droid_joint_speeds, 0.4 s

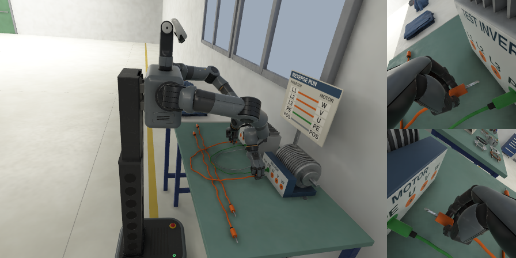R joints 85 34 -111 75 -103 77 -26, 553 -147 51, 12 9 -99, 6 -100 -8, 12, tips 17 33 123, 25 64 124, 6 59 125, -13 42 57. L joints 77 48 -103 83 -109 82 -21, 525 222 51, 13 -6 -99, 13 -99 8, 12, tips 16 -34 123, 25 -64 125, 6 -61 124, -14 -43 57. Torso joints 787. Base. Camera 27 -1107 784, 15 89 -43, 99 -12 9

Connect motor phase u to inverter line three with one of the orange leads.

[-0.03, -0.07, 0.04, -0.23, 0.05, 0.01, -0.16, 1.00, 0.000, 0.000, 0.000, 0.000, 0.000, 0.000, 0.000, 0.000, 0.000, 0.000, 0.000, 0.000, -0.01, -0.08, 0.04, -0.23, 0.03, -0.01, -0.11, 1.00, 0.000, 0.000, 0.000, 0.000, 0.000, 0.000, 0.000, 0.000, 0.000, 0.000, 0.000, 0.000, 0.000, 0.000, 0.000, 0.000]
